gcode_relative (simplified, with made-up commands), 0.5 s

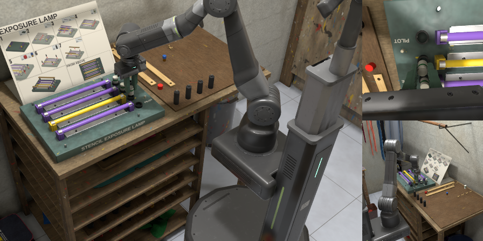R 455 297 87, 0 0 -100, -1 100 0, 19. Base. Camera -714 1057 1135, 57 -50 -65, -62 -78 5

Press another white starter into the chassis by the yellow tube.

G91 G1 X-0.4 Y1.6 Z-1.2 A0.0 B0.0 C0.0 S0.5
